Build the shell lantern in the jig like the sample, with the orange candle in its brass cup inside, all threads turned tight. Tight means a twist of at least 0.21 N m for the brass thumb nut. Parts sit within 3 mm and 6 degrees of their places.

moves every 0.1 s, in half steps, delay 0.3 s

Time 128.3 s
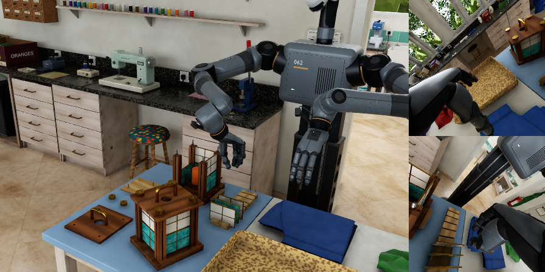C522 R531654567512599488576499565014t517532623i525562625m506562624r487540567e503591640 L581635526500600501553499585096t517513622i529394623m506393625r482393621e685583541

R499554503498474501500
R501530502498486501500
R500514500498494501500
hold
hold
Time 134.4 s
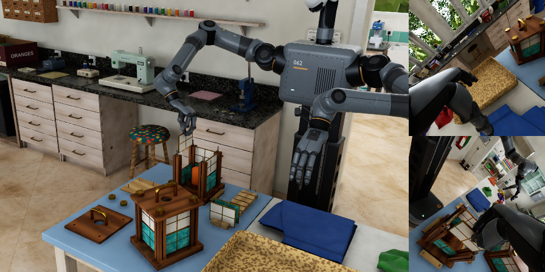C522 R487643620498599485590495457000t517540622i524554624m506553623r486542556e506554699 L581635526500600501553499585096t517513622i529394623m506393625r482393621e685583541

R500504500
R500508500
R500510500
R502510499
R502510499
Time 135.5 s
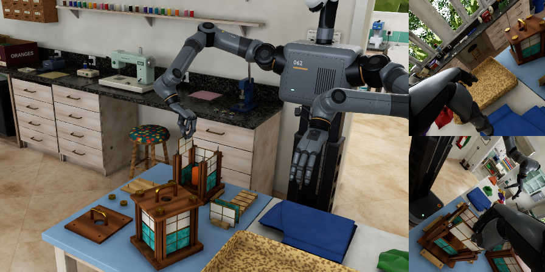C522 R487646620497599484590496456000t516540622i524554624m506553624r486542556e505556699 L581635526500600501553499585096t517513622i529394623m506393625r482393621e685583541

R501566502
R500554500501500502500
R500534500
R500520500
R501514502
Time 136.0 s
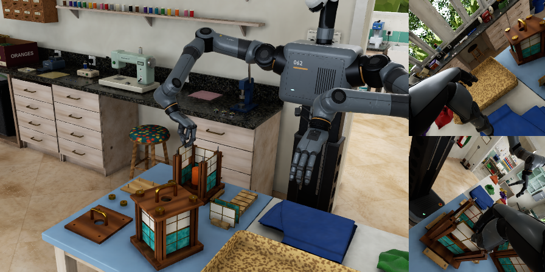C522 R487658620498599485590495456000t516540622i524554624m506553624r486542556e503563697 L581635526500600501553499585096t517513622i529394623m506393625r482393621e685583541

hold
R500502500
hold
hold
R500500500t503518492i499489495m500492495
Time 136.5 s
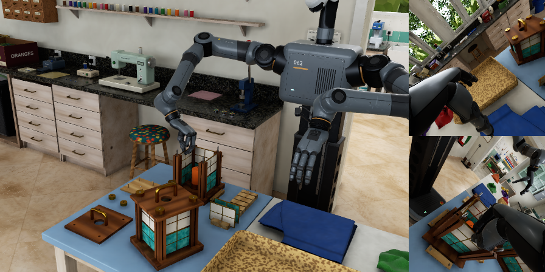C522 R487663620497599485590496456000t516540622i524554624m506553624r486542556e502566697 L581635526500600501553499585096t517513622i529394623m506393625r482393621e685583541

Rt500501500i500499500m500499500
R500498500t500499500i500501500m500501500
Rt500499500i500502500m500502500
Rt500499499i500502499
Rt500498500i500502500m500502500
Rt500494500i501506500m500506500r500499504
Rr500498506
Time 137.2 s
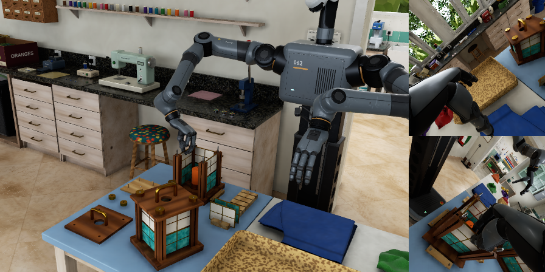C522 R487663620497599485590496456002t516537623i524556625m506555624r486542556e502566697 L581635526500600501553499585096t517513622i529394623m506393625r482393621e685583541

R502488499r500498508
R502470499
R500442500r500500504
R503420497500498500500t500500501r500500503
R519426474500488500500
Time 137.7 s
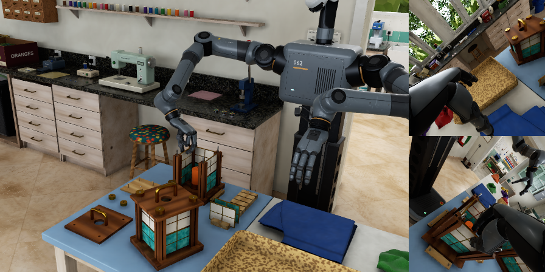C522 R487661620497599485590496456014t516531623i525562624m506561624r487540563e502566697 L581635526500600501553499585096t517513622i529394623m506393625r482393621e685583541

R537450446500476500500
R547478426500468500500e476540462
R554494416500464500500m500501501
R557500413500462500500
R557500413501462502500
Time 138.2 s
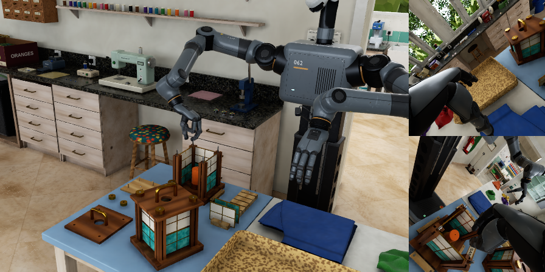C522 R492645612498599484595497468014t516531624i525562624m506561624r487540567e503560697 L581635527500600501553499585096t517513622i529394623m506393625r482393621e685583541

R558498414499462503500
R560500414498462501500e492550405
R560500414498462501500e499540397
R557500413498460501500e508536393
R556510415499456503500e520536385
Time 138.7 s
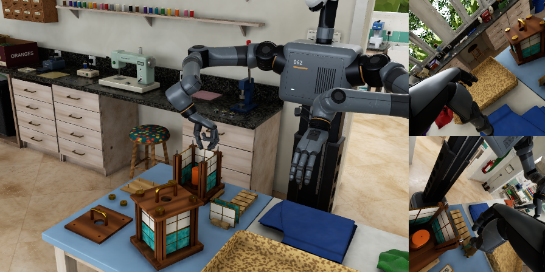C522 R508645588503599485600497504015t516531624i525562624m506562625r487540567e496577678 L581635526500600501553499585096t517513622i529394623m506393625r482393621e685583541

R555524418499452503500e532530382
R546550433498446501500
R533574452496442502500
R519592474496442502500
R507600490496444502500
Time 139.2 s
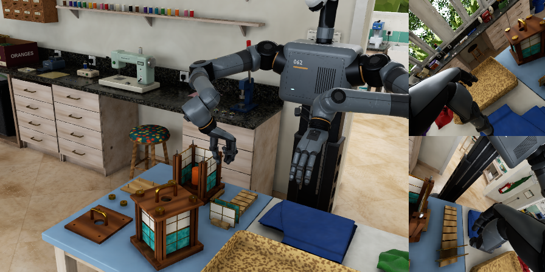C522 R523649565509599487589498546015t516531624i525562624m506562625r487540567e500587646 L581635526500600501553499585096t517513622i529394623m506393625r482393621e685582541

R500592500498450501500
R498578501498460501500
R500554500497474503500
R500530500499484503500
R498514501
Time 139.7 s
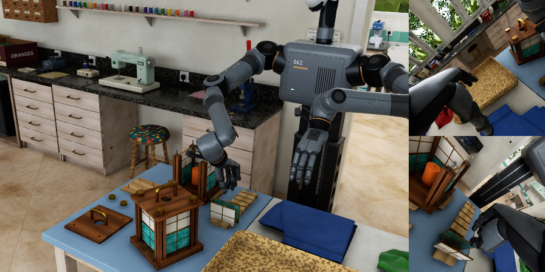C522 R527673560515598491554499584015t516531624i525562624m506562625r487540567e515598625 L581635526500600501553499585096t517513622i529394623m506393625r482393621e685583541

R499504503
hold
hold
hold
R501508502
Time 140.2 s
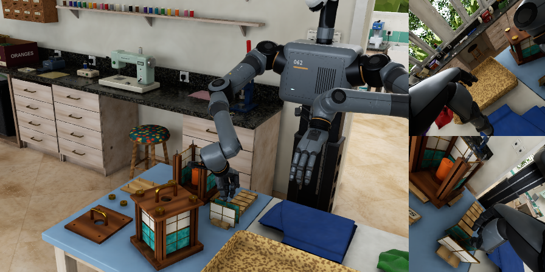C522 R527679560515599492545500589015t516531624i525562624m506562625r487540567e520600621 L581635526500600501553499585096t517513622i529394623m506393625r482393621e685583541

R502518504500498500500e506500495
R502528504e511504491
R500528500t501504500i500498500m500496500
R500522500t501506500i500496500m500494500
R500514500
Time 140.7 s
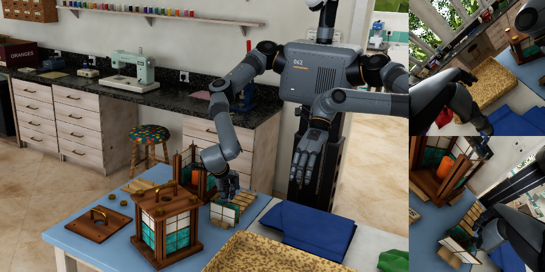C522 R528682560515599492545500589015t516531624i525562624m506562625r487540567e520601621 L581635526500600501553499585096t517513622i529394623m506393625r482393621e685582541

Rt500505500i500495500m500494499
R501502502t500505500i500495500m500494499
Rt500505500i500495500
Rt500500499i500495500m500500499
R500500500t501510497i500497499m500496498
